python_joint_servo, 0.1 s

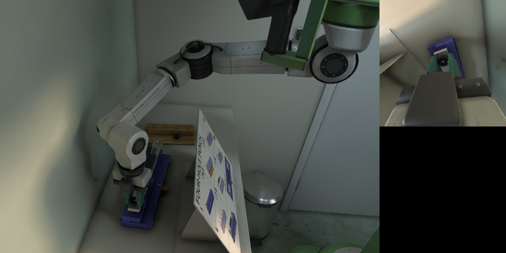R joints -13 83 -110 69 -89 69 161, 693 423 110, 0 0 -100, 98 21 0, 27. Torso joints 505. Base. Camera 303 832 769, 39 -72 -57, -86 -51 5
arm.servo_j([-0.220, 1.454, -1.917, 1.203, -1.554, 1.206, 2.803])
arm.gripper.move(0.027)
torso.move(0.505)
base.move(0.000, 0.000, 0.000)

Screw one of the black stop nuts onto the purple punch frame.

arm.servo_j([-0.222, 1.458, -1.920, 1.204, -1.558, 1.207, 2.808])
arm.gripper.move(0.042)
